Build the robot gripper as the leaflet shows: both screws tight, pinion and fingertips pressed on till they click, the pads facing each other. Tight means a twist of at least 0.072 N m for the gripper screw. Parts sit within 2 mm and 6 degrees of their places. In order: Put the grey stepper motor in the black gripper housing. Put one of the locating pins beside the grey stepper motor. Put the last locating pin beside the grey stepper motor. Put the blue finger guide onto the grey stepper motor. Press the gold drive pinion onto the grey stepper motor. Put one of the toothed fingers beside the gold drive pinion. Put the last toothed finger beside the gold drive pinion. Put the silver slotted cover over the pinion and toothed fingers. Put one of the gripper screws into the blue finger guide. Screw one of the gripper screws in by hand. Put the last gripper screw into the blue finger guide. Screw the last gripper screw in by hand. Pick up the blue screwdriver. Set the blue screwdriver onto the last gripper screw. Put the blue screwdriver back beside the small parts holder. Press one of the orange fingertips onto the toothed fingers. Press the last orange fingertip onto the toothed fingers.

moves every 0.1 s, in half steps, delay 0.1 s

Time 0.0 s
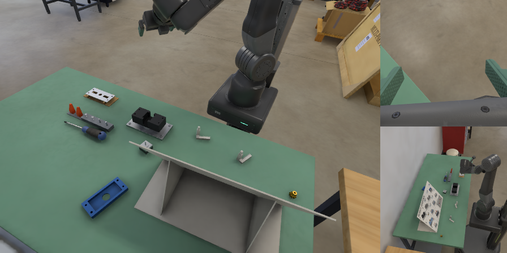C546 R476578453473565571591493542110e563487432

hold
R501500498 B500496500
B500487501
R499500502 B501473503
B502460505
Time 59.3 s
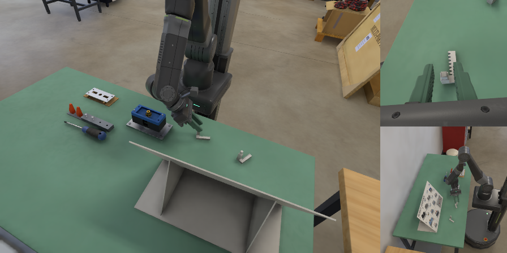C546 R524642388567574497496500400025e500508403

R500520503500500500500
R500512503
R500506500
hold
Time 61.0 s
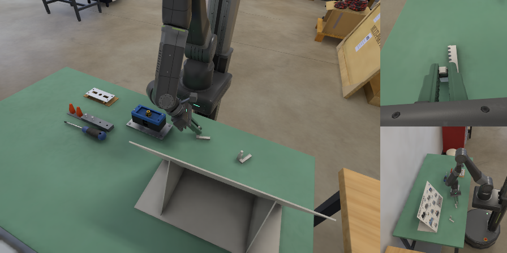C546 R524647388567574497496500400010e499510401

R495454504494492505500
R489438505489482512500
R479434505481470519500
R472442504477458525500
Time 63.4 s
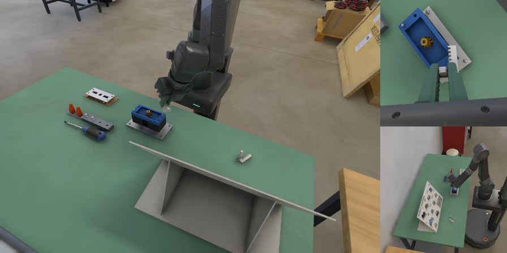C546 R486619394461589524577517562010e523492429

R469508505529454514500
R472510504528460513500
R478512503524468511500
R482514504520476507500
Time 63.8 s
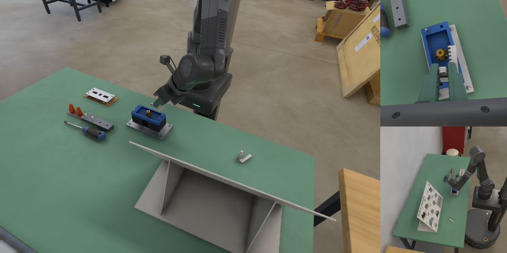C546 R480621394444579527551507586010e524496420

R489514505512486504500
R494512505506492502500
R498506503
R499502502
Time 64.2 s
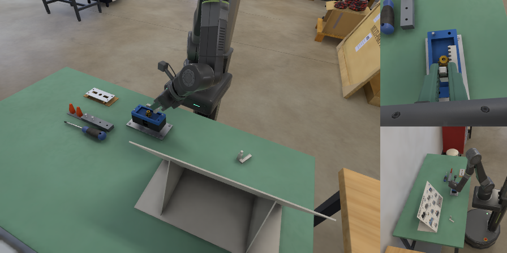C546 R478624395439574528542501591010e524498416

R500500500500500500500
hold
hold
R499502502
R499506502
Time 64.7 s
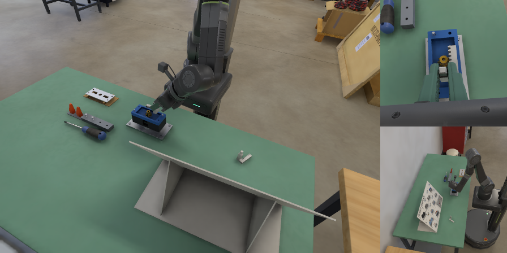C546 R478624395439574528542501591010e524498415

R499508502
R500510503
R500510503
R499510502
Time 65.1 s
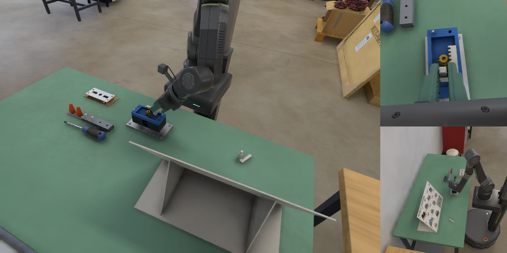C546 R478626395439574528542501591010e524499413

R499510502
R502510501
R502508501
R499508502
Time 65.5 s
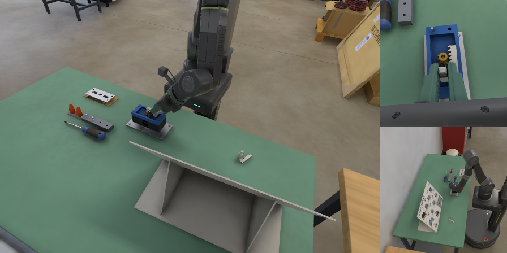C546 R478628395439574528542501591010e524501411

R499510502
R499510502
R500508503
hold
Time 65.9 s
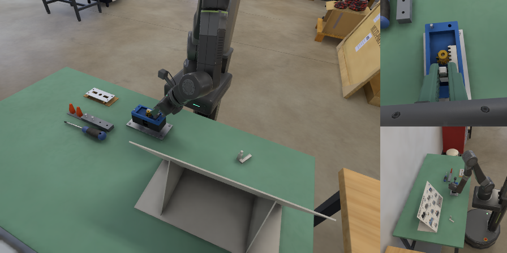C546 R478631395439574528542501591010e523502408

R502500501500500500500
hold
R499500502
hold
R499500502500500500515
hold
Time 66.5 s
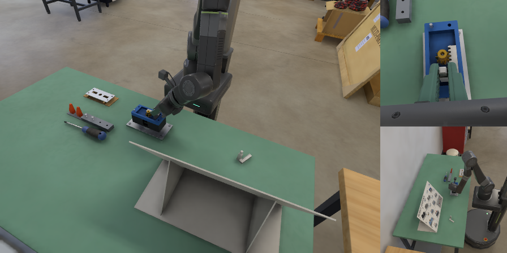C546 R478631395439574528542500591010e524502408

hold
hold
hold
hold
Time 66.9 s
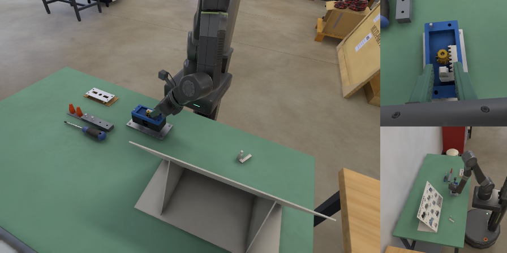C546 R478631395439574528542500591025e524502408

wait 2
R499490502
R502476501
R504454501500498500500
R514442495498494499500
R547452480498482496500
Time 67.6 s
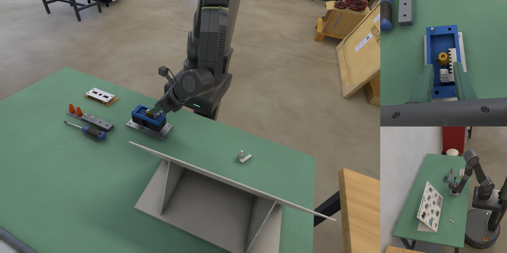C546 R479624394439574527541500591025e524497418

R583472464496468495500
R604486457496460495500
R606494457496458495500
R606500454497456498500
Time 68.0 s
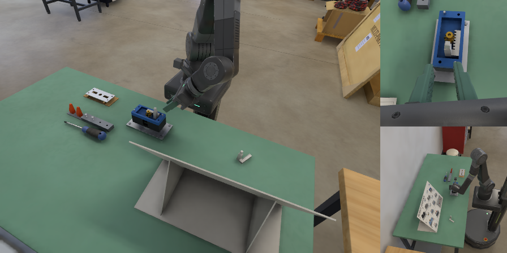C546 R497618387437577510518502598025e534494426

R606504454497456500500
R606506454496456502500
R606510454496458505500
R606514454497458508500
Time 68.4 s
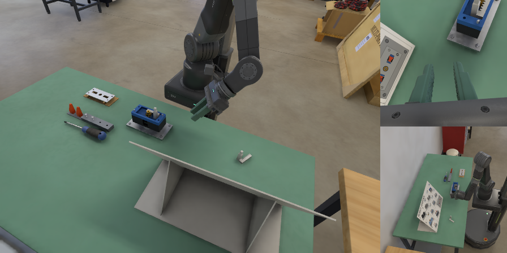C546 R520619377436576488486504599025e546496427

R606518454496458509500
R603524454496460512500
R599530456496462512500
R588538461498466513500
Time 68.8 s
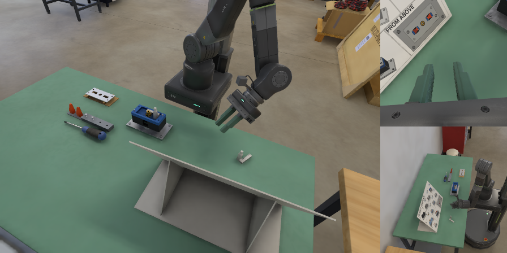C546 R542623367436570467457503590025e561503422

R574542467498472513500
R555544476497480510500
R533540485498486506500
R516532492499492502500
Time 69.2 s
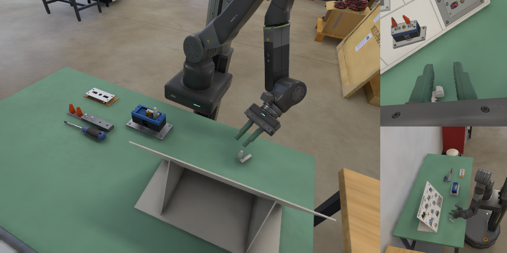C546 R557632360437563454441500581025e573513416

R505522496
R500510500
R499502502
hold
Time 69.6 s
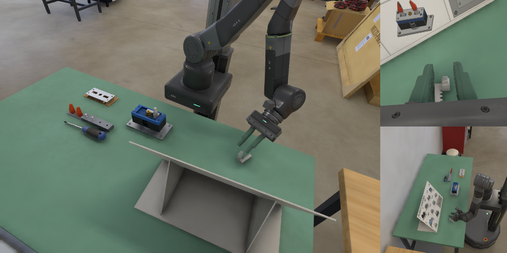C546 R559636359438563453439500579025e575515414

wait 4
R497500500
hold
hold
hold
R497504500
R497508500
R499518502
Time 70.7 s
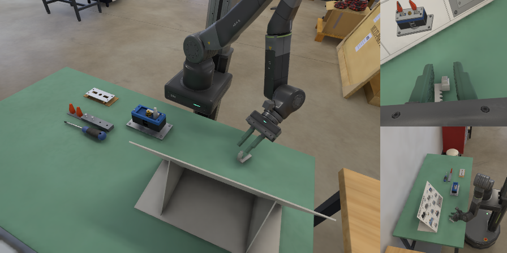C546 R558637359438563453439500579025e575515414

R499526502
R499530502
R499528502
R500524500
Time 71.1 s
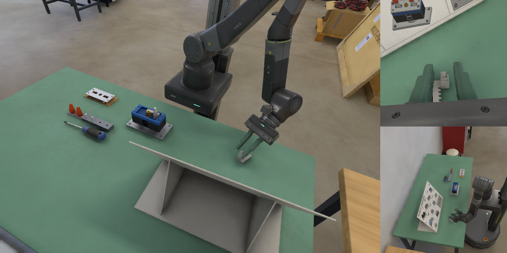C546 R558642359438563453439500579025e579520410

R497518500
R497512500
R499508502
hold
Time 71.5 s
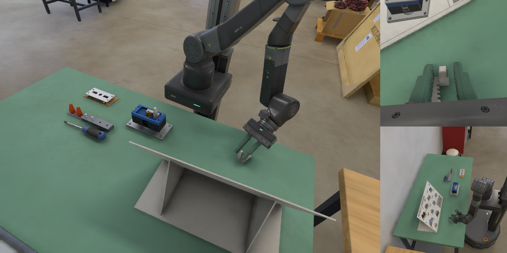C546 R558646359438563453439500579025e580523408

hold
R499498502500500500474
hold
hold
hold
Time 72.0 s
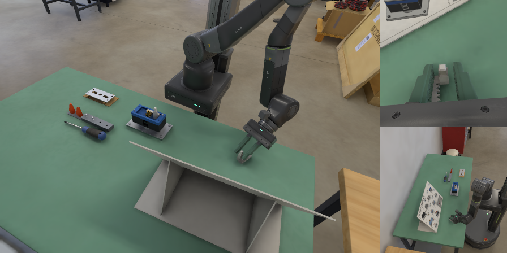C546 R558646359438563453439500579011e580523409

hold
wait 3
R497488500
R494474501
R480454503500504497500
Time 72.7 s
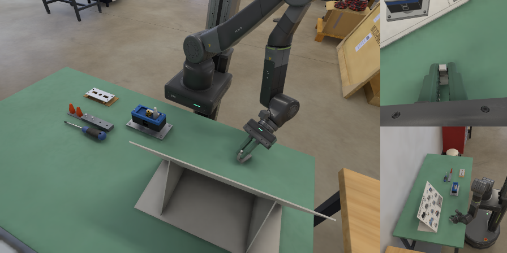C546 R558645359438563453439500579010e579520410

R464440506501510496500
R433436510502518494500
R408440514503526492500
R393450518504532491500
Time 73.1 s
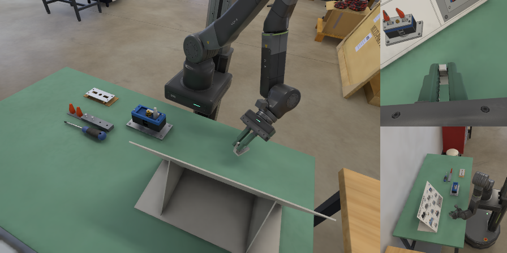C546 R548632361437566459447502585010e565508415

R389460520504534491500
R385470522503534492500
R383474523504536495500
R381478527504536498500
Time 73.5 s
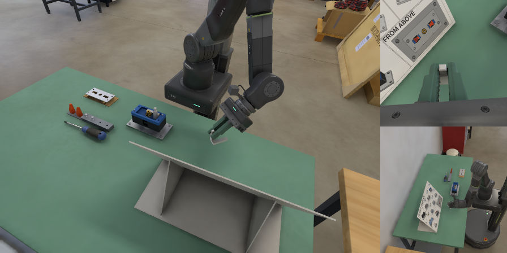C546 R524625365434571478470502595010e548501417

R381482530503536500500
R382488532502538501500
R382490535502538504500
R383492541502538507500
